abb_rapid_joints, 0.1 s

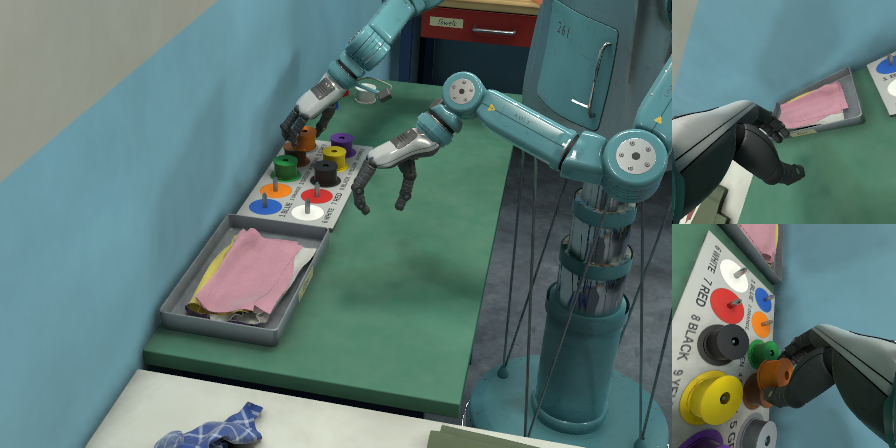R joints 48 50 -67 100 19 -62 35, 529 -313 84, 11 -39 -91, 96 28 0, 42, tips 15 16 124, 21 74 126, 4 72 125. L joints 47 24 -53 99 13 -77 51, 554 109 148, 13 0 -99, -99 5 -13, 50, tips 15 -15 124, 21 -79 125, 4 -79 125. Torso joints 389. Base. Camera 1188 1389 917, -34 -80 -49, -92 38 2
T_ROB_R: MoveAbsJ [48.4,50.4,-66.9,99.6,19.4,-61.9,35.0], vmax, fine, tool0;
T_ROB_R: g_MoveTo 42.0;
T_ROB_R: Set_thumb [15.0,16.0,124.4];
T_ROB_R: Set_index [21.3,73.6,125.6];
T_ROB_R: Set_middle [3.9,72.5,125.5];
T_ROB_L: MoveAbsJ [46.6,23.7,-53.4,98.9,13.5,-77.2,51.0], vmax, fine, tool0;
T_ROB_L: g_MoveTo 49.6;
T_ROB_L: Set_thumb [14.6,-14.6,124.3];
T_ROB_L: Set_index [21.2,-79.1,125.4];
T_ROB_L: Set_middle [4.1,-79.3,125.4];
Set_torso [389.4];
Set_base [0.0,0.0,0.0];

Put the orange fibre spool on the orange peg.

T_ROB_R: MoveAbsJ [51.0,44.0,-67.0,93.1,19.3,-62.3,33.0], vmax, fine, tool0;
T_ROB_R: g_MoveTo 27.2;
T_ROB_R: Set_thumb [15.7,27.4,123.0];
T_ROB_R: Set_index [20.5,66.2,124.3];
T_ROB_R: Set_middle [4.1,68.5,125.0];
T_ROB_L: MoveAbsJ [46.6,23.7,-53.4,98.9,13.5,-77.1,51.0], vmax, fine, tool0;
T_ROB_L: g_MoveTo 50.1;
T_ROB_L: Set_thumb [14.7,-14.3,124.3];
T_ROB_L: Set_middle [4.2,-79.2,125.4];
